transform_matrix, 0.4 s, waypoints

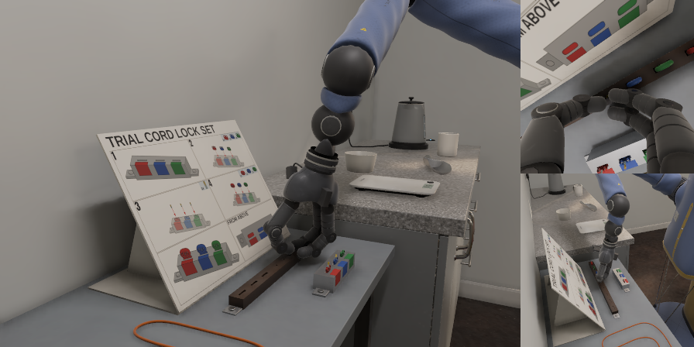R 563 162 23, 24 10 -96, -30 -94 -17, 1, tips 0 -12 158, 15 11 160, -15 11 160. Camera 47 806 334, 67 -72 -18, -73 -69 1
matrix: 0.923 -0.300 0.242 0.563 -0.332 -0.938 0.103 0.162 0.196 -0.175 -0.965 0.023; gripper: 0.001; thumb: 0.000 -0.012 0.158; index: 0.015 0.011 0.160; middle: -0.015 0.011 0.160

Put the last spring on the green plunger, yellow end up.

matrix: 0.924 -0.298 0.240 0.562 -0.329 -0.939 0.101 0.163 0.195 -0.173 -0.965 0.024; gripper: 0.004; thumb: 0.000 -0.014 0.159; index: 0.015 0.012 0.160; middle: -0.015 0.012 0.160
